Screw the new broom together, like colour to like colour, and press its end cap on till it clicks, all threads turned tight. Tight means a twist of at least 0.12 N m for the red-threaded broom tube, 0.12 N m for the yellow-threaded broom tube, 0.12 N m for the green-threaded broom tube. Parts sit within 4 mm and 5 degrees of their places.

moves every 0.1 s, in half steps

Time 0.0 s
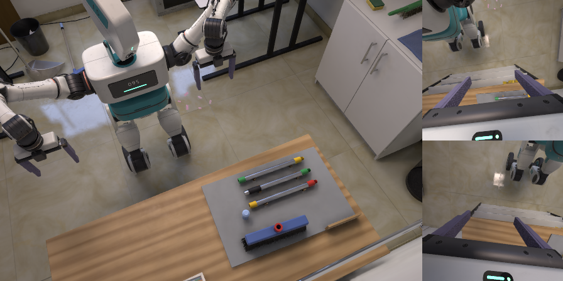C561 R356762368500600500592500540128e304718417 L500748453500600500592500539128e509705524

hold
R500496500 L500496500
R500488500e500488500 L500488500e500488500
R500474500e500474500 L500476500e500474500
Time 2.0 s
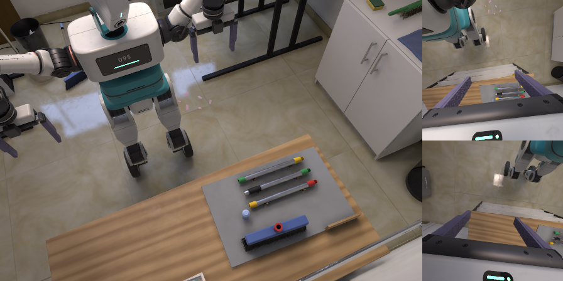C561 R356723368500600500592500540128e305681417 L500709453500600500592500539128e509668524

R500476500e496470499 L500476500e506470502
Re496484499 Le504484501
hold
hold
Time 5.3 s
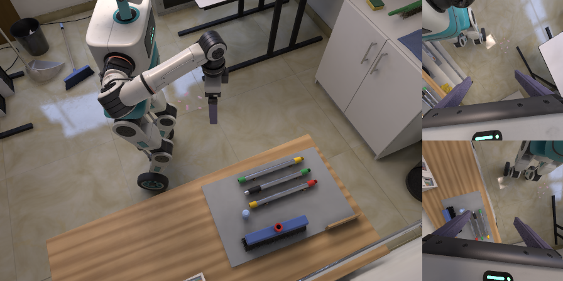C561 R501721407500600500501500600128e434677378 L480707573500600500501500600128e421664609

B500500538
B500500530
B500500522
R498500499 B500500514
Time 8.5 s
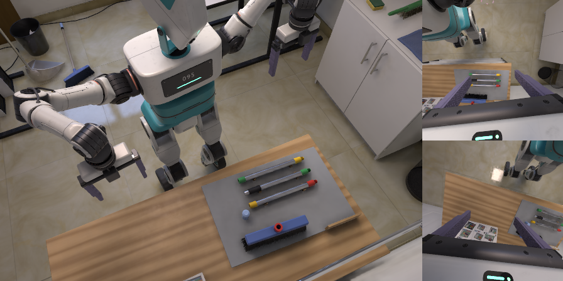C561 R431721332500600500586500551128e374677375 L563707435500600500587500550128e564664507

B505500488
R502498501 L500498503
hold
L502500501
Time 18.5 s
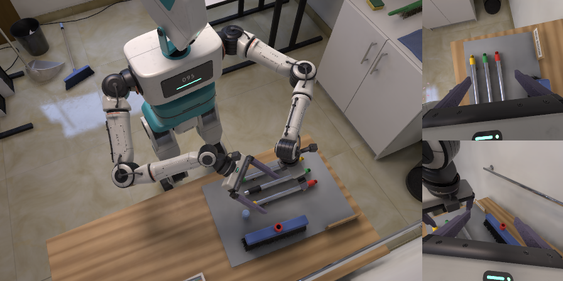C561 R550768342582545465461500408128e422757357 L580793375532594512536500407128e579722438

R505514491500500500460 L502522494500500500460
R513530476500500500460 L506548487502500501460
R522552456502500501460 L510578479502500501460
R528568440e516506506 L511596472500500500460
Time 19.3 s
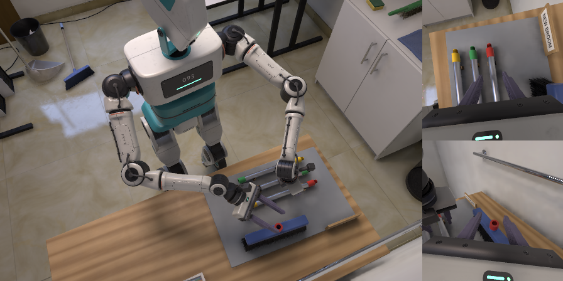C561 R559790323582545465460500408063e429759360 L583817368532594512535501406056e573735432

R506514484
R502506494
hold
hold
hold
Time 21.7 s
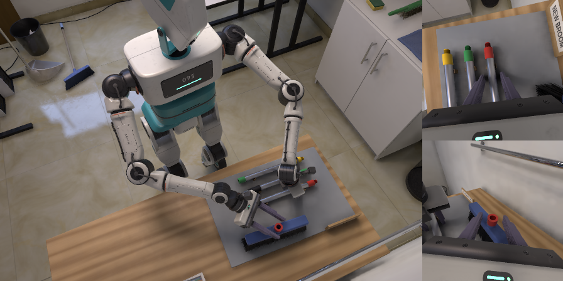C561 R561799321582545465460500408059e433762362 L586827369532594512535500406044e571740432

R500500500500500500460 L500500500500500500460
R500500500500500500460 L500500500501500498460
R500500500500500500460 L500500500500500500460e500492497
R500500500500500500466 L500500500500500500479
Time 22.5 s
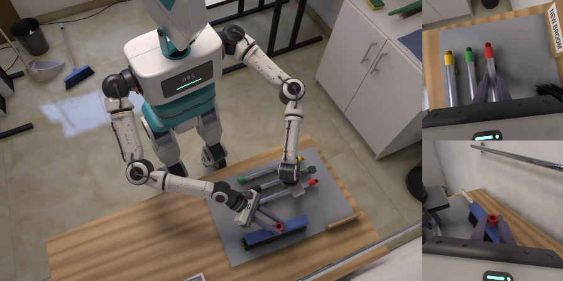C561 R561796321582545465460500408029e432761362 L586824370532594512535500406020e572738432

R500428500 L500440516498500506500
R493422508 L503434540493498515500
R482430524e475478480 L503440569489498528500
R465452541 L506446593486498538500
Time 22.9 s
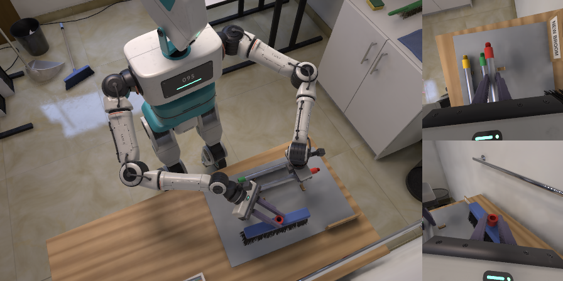C561 R558782323582545465460500408029e429756358 L587812378522597507535499406020e584731446

R449476559 L506450606483496544500
R437492572498496499500 L497450604483496544500e546478654
R432498581500488500500 L485448590483498544500
R429500587501476498500e410494496 L463440561483498544500
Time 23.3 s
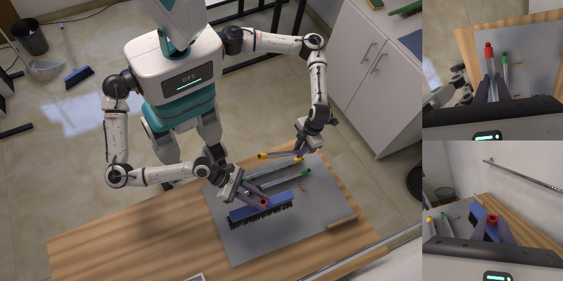C561 R545779338583545467464499407029e415760358 L586801400490599493538498407020e594727479

R427502593501462498500 L435436529484498542500
R423504600500452500500 L417430504483498541500
R423504603500446500500 L407428494483498541500
R427502599500448500500e423420488 L410428491484496539500
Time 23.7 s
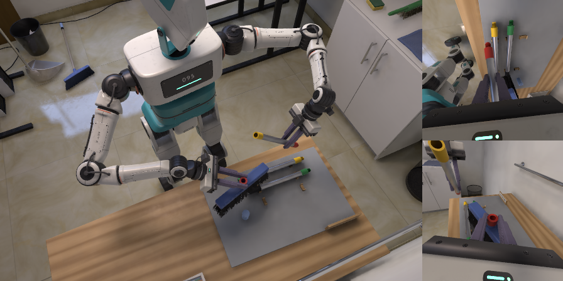C561 R529780360589545497497500400029e394751356 L569786402461590480540497408020e594726491

R432502584500456500500 L420436491487498534500
R436506577500460500500 L426440491487498531500
R436516577500462500500 L420434488485498535500
R434524578500464500500 L411426489483498538500
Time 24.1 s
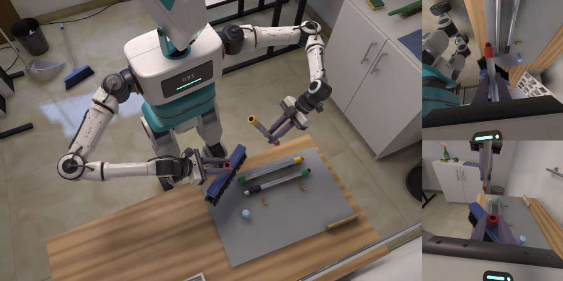C561 R512782380585546527531500405029e382739356 L549769400438572469543498410020e594726495

R446526565500474500500 L409422489483498538500
R465522541501484498500 L409420489484498539500
R483514520501492498500 L410422488484498539500
L411428486484498537500e500500506
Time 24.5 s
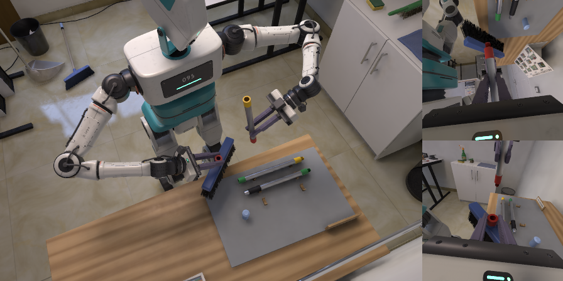C561 R505786388582545537541500409029e376743360 L529752397421547460545500411020e593727498

L409450479486498528500
L409476468490498521500
L408502460495500512500
L415524455
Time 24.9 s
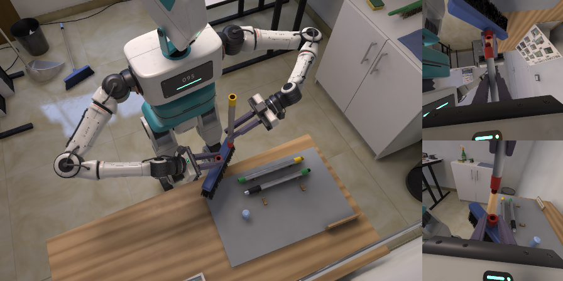C561 R505786388582545537541500409029e376743360 L511748391416535458545501411020e594729490

L434536463
L454540476e499510459
L479534487
L494524495
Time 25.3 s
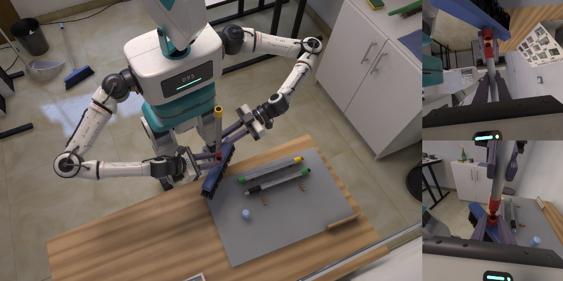C561 R505786388582545537541500409029e376743360 L500755385416534457545500411020e594732479

L500514500
hold
hold
L500500500
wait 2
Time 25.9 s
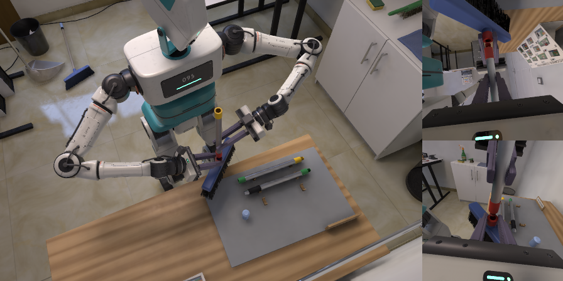C561 R505786388582545537541500409029e376743360 L500757385416535457545500411020e594733479

L498498496
L495498493
L497502495
L498506499
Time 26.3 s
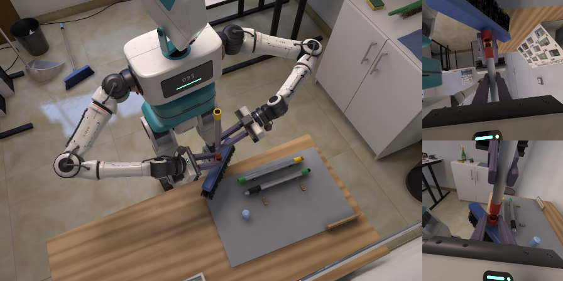C561 R505786388582545537541500409029e376743360 L499757384416535458545500411020e594733478

L500508500
L500508500
L500508500
L500506500
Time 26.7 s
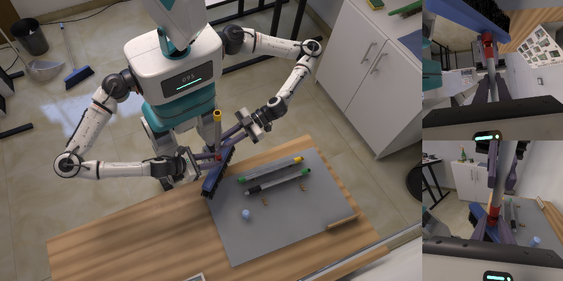C561 R505786388582545537541500409029e376743360 L499759384416535457545500411020e593734478

L502506501
L502508501
L500506500
L500506500500502497500
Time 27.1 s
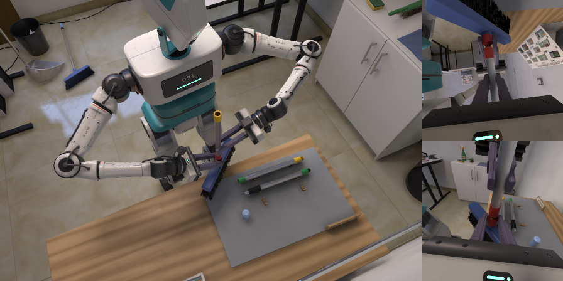C561 R505786388581545537541500409029e376743360 L499760384416534458545500411020e593735478

L499506502500514497500
L500506503501530498500
L500504503500536500500
L499504504498536499500e488508444
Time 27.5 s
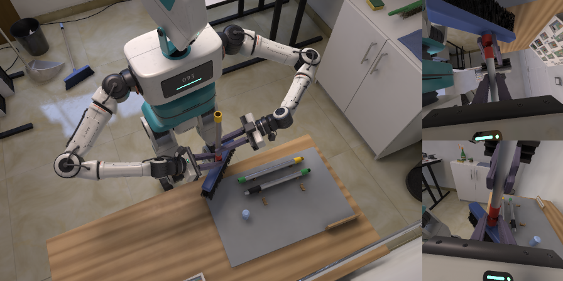C561 R505787387582545536541500409029e376743360 L499760385410534474528500404020e592738471

L498504506500536497500
L499504504500536497500
L499504504500536500500
L499504504500536500500
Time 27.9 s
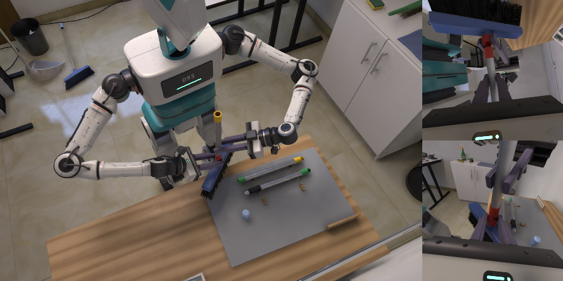C561 R505786388581545536541500409029e376743360 L499760386406534503497500400020e587739457

L499504504498536499500
L499504504498534499500e469492438
L500500503500520500500
L502496501
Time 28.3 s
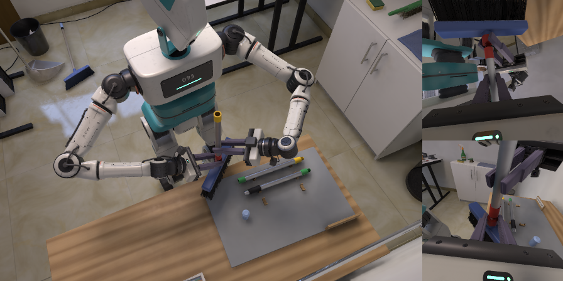C561 R505786387582545537541500409029e376743360 L499760387408534521478500402020e582739445

L500492503
L500490500
L498492499500502500500
hold
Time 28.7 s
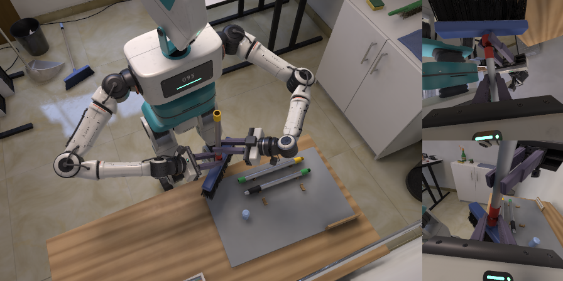C561 R506785388582544536541500409029e376743360 L499759387409535521477500403020e582738445

hold
hold
L500500500500500500500
hold
hold
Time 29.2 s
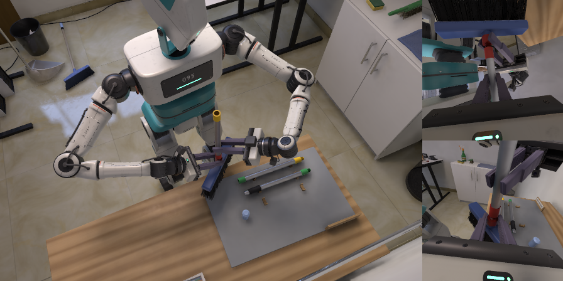C561 R506786388582544537541500409029e376743360 L499759387409535521477501403020e581738445

hold
L500498500500500500532
hold
hold
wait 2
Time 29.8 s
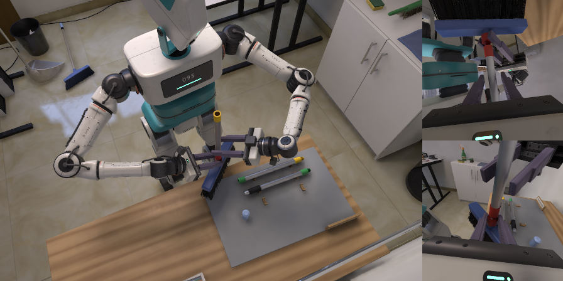C561 R505786388582545537541500409029e376743360 L499759387409535521477500403052e581738444

hold
hold
L500488500500500494500
L500468500496500486500
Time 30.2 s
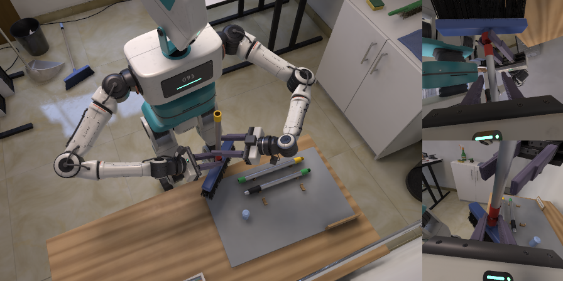C561 R505786388582545537541500409029e376743360 L499758387409537521477501403052e582737444

L500438500492500472500
L502412501489500458500e502396483
L503394500487500448500e489374480
L503388500488500444500e467364471
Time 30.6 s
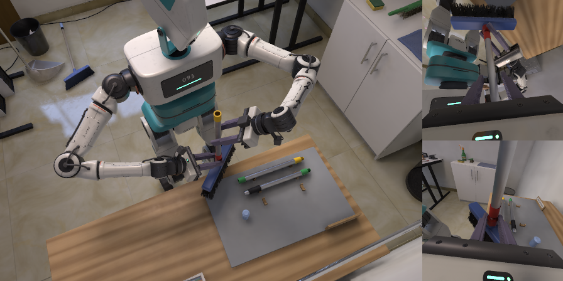C561 R505786388582545537541500409029e376743360 L500737387427567516478500403052e581717441

L504388498489498445500e451364474
L504390498491496447500e438368480
L504408498502478452500e434384490
L504436498516454458500e441408501
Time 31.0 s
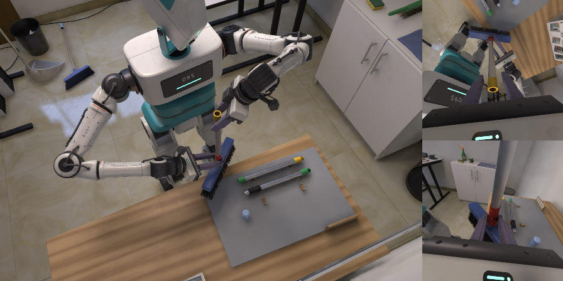C561 R505786388582545537541500409029e376743360 L501717386454588510486504401052e569688437

L504464498526428467500e457432510
L503486500532406475500e470446516
L503498500534394479500e474454520
L502500501533390478500
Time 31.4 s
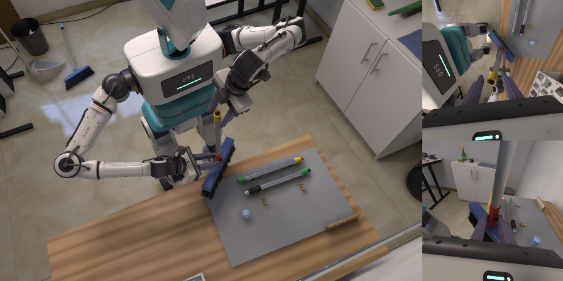C561 R505786388582545537541500409029e376743360 L502712386471595506561524424052e561675440

L500500500528390480500e470456519
L501500498526388480500
L503500500524388481500e463456521
L501500498521388482500
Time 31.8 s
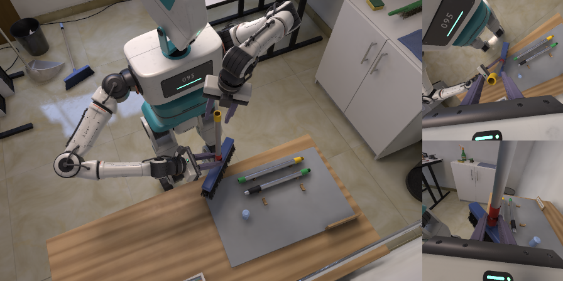C561 R505786388582545537541500409029e376743360 L502712386480598505597521490052e553665445

L500500500516386482500e456460523
L502500501513386482500e464472517
L502498501510386482500e472482508
L503498500509386484500e480490499
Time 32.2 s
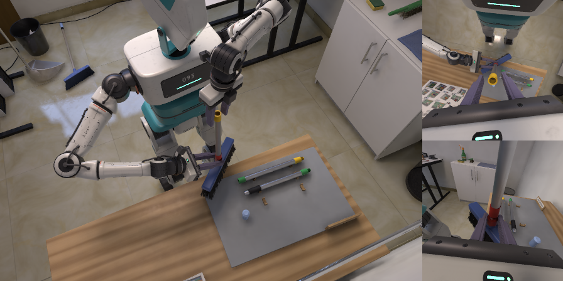C561 R505786388582545537541500409029e376743360 L502712386492600502563503577052e545659448

L503500500506388484500e488498495
L501498498502392486500
L500498500499414489500e483494501
L500498500498442493500
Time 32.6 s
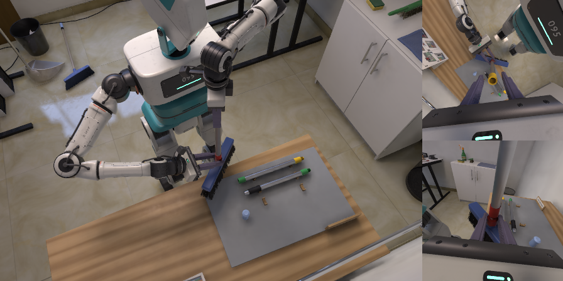C561 R505786388582545537541500409029e376743360 L502711386501600501497499600052e541658448

L500502500500468497500e500500497
L500500500
L500500500500498500500
hold
L502500501500500500460
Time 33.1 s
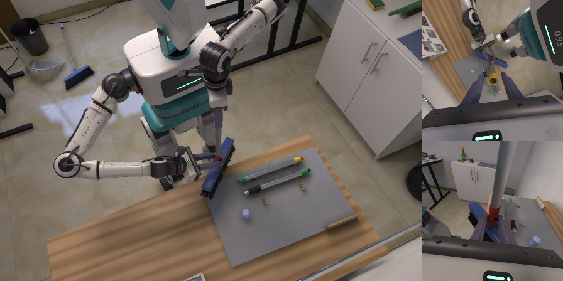C561 R505786388582545537541500409029e376743360 L502712386501600501487499599052e541658447

L502500501500500500460
L500500500500500500460
hold
L499500502500500500460
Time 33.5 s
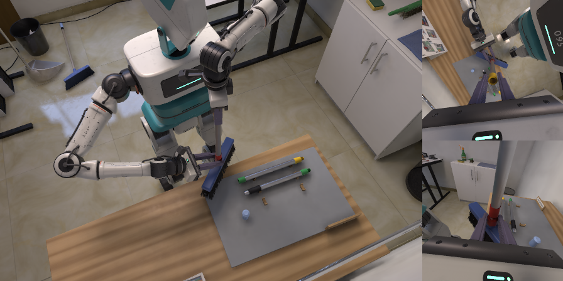C561 R505786388582545537541500409029e376743360 L503712386501600501487499599024e541658447

hold
L500500500500502500500
L500500500502536501500
L500500500502584501500
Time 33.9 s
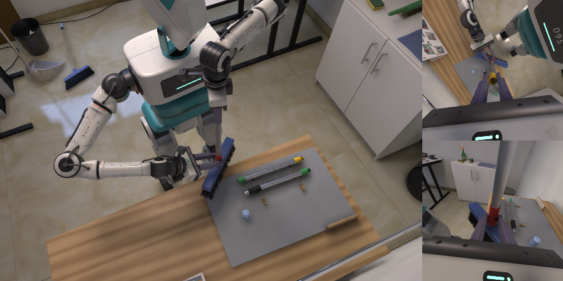C561 R505786388582545537541500409029e376743360 L502711386501600501491499600023e542658447

L500502500502610501500e523524477
L500502500503616503500
L499502502503616503500e518528476
L500502503504616501500
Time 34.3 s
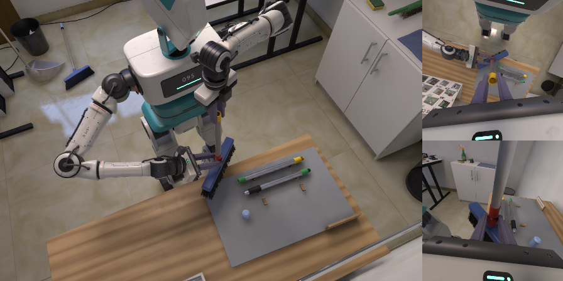C561 R505786388582545537541500409029e376743360 L502712386501600500575499567023e547664442

L500500503504618501500
L502500501504618501500e513526476
L502502501504616501500e506516484
L500502503503616500500e502508491
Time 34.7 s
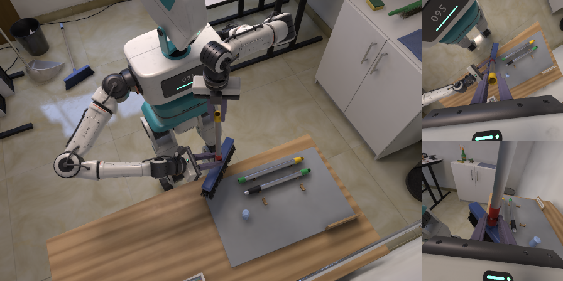C561 R505786388582545537541500409029e376743360 L503712386501600500599499484023e550669437

L500502503503618500500e497500497
L502500501503618500500e494496500
L500500500503616500500e497502495
L500502500503616500500e497502495
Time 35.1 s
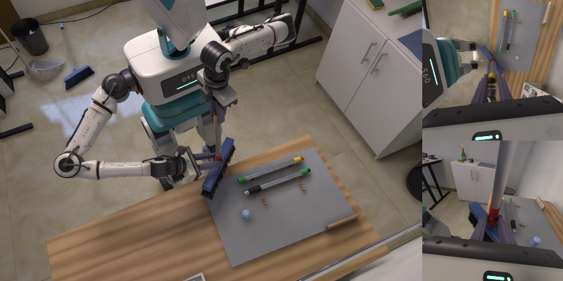C561 R505786388582545537541500409029e376743360 L503712386501600500558500419023e551670437

L500502500503618500500e496500499
L502500501503618500500e497500497
L502500501503618500500e496498499
L502502501503618500500e495500496
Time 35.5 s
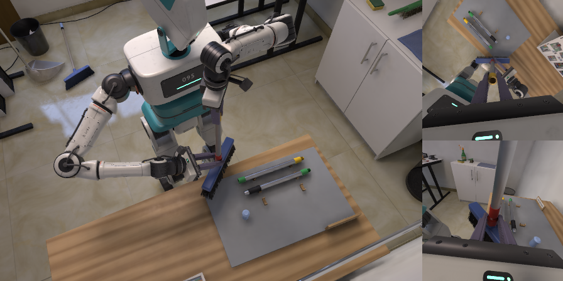C561 R505786388582545537541500409029e376743360 L503712386500600500473501404023e550670437

L500502500503616500500e497502495
L499500502503616500500e494498498
L499500502503618500500e494496500
L500500503503618500500e495500496
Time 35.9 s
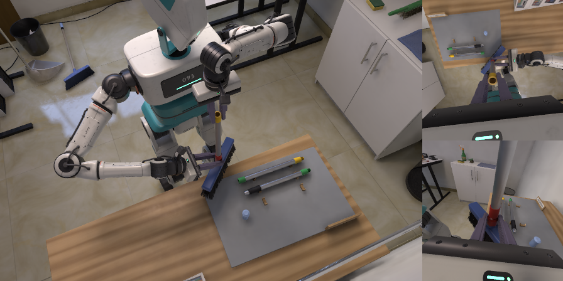C561 R505786388582545537541500409029e376743360 L502712386501600500404501471023e550670437

L502502501503618500500
L502502501503616500500e503522479
L500502500503580500500
L499500502501534498500
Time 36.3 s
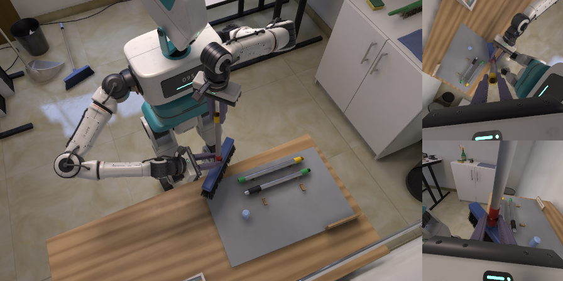C561 R506786388582545537541500409029e376743360 L503712386500600500411500546023e551673435

hold
hold
R500500500499498502500 L502500501501500498515
hold
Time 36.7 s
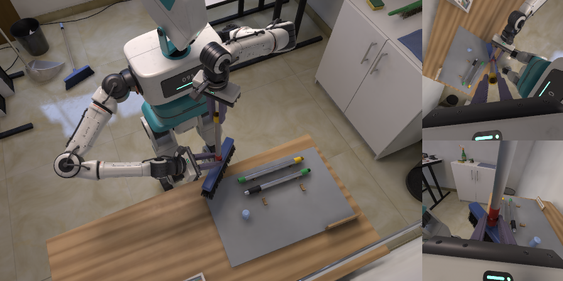C561 R505786388582545537541500409029e376743360 L502712386501600500413500550023e551673434

R500500500499500502500
hold
L500500500501498498500
L500500500501464498500
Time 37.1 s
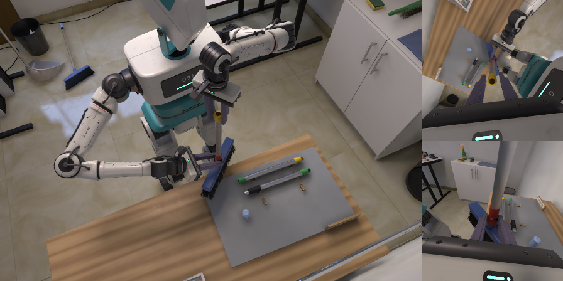C561 R506786388581546537541500409029e377743360 L503712386501600501413501549038e551673434

R500498500 L500500500500416500500e494480513
L500500500500390500500
L499500502498384499500e490472523
L498500499498384499500
